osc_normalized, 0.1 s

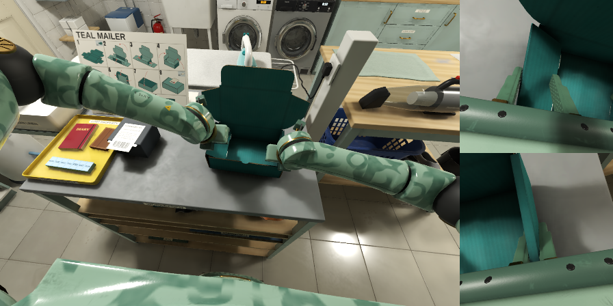R 505 -119 19, 52 -2 -85, -6 -100 -1, 9. L 522 95 66, 52 -12 -84, -7 -99 10, 44. Base. Head 6 53. Camera 129 9 527, 60 7 -80, 11 -99 0

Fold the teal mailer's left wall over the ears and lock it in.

[0.000, 0.000, 0.000, 0.000, 0.000, 0.000, 0.85, 0.006, 0.001, -0.056, 0.010, -0.010, 0.004, 0.38, 0.000, 0.000, 0.000, 0.000, 0.000]
